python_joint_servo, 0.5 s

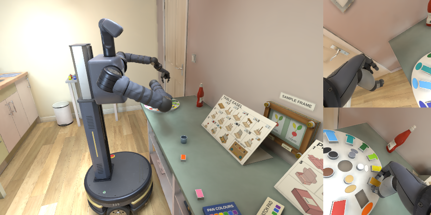R joints 60 -2 -89 100 24 -93 82, 415 155 38, 0 0 -100, 97 25 0, 11, tips 15 28 124, 15 63 125, 7 45 63, -10 42 56, -22 41 51. L joints 72 97 -78 117 62 -56 49, 450 486 148, 0 0 -100, -95 -32 0, 19, tips 16 -23 125, 15 -70 126, 7 -43 74, -10 -40 66, -21 -39 60. Torso joints 574. Base. Camera 242 -1135 604, 9 91 -41, 99 -11 -2
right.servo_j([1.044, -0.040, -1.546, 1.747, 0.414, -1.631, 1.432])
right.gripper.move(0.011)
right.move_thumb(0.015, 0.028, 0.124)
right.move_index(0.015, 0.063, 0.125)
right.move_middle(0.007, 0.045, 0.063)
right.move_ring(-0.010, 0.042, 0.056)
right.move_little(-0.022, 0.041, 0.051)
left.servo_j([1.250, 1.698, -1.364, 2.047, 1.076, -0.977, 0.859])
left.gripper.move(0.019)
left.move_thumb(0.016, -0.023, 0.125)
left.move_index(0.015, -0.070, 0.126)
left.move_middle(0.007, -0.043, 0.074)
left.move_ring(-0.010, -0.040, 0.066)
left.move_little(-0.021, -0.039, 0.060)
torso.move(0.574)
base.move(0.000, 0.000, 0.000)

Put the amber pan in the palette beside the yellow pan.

right.servo_j([1.038, -0.037, -1.550, 1.743, 0.407, -1.623, 1.432])
right.gripper.move(0.015)
right.move_thumb(0.015, 0.024, 0.124)
right.move_index(0.015, 0.066, 0.125)
right.move_middle(0.007, 0.044, 0.063)
right.move_ring(-0.010, 0.043, 0.056)
right.move_little(-0.021, 0.041, 0.051)
